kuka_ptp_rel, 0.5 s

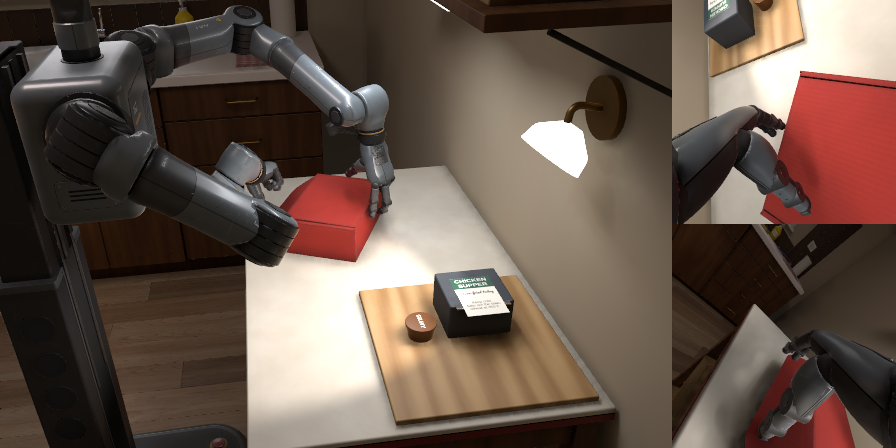R joints 55 13 -93 104 5 -50 46, 346 260 79, 29 16 -94, 20 95 22, 96, tips 15 -13 121, 29 106 123, 6 107 124, -13 40 67. L joints 80 59 -93 99 88 -62 -7, 564 200 108, -20 50 -84, -40 74 54, 96, tips 17 13 122, 29 -106 123, 6 -107 125, -13 -40 66. Torso joints 708. Base. Camera 311 -1103 770, 12 86 -49, 99 -16 -3

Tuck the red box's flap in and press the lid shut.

R: PTP_REL {A1 -3.68, A2 -1.14, A3 -2.05, A4 -5.71, A5 -4.79, A6 4.35, A7 1.28}
R: SET_thumb({thumb_x -0.1, thumb_y 1.2, thumb_z -0.3})
L: PTP_REL {A1 0.01, A2 0.11, A3 -0.05, A4 0.30, A5 -0.18, A6 0.05, A7 0.24}
